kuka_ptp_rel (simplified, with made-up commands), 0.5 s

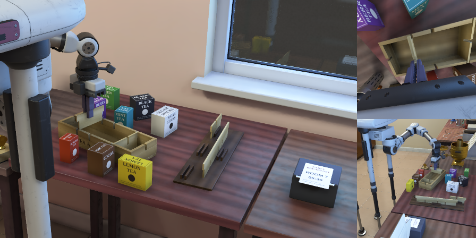R joints -80 108 94 123 77 76 -34, 625 129 99, 0 0 -100, -12 -99 0, 4. Torso joints 565. Base. Camera -507 -817 750, 80 44 -41, 50 -86 5

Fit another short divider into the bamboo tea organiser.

PTP_REL {A1 0.38, A2 -0.71, A3 1.63, A4 0.18, A5 1.52, A6 -0.98, A7 -0.91}
GRIP(0.0)
